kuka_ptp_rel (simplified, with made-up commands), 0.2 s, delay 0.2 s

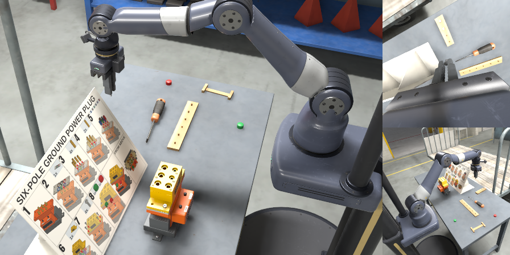R joints -8 58 38 0 84 15, 678 90 1026, 0 1 -100, -12 -99 -1, 10. Torso joints 541. Base. Camera 187 1100 1893, 17 -72 -68, -96 -27 4

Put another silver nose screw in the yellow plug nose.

PTP_REL {A1 -2.96, A2 -5.00, A3 7.11, A4 -0.23, A5 -1.71, A6 11.45}
GRIP(6.9)
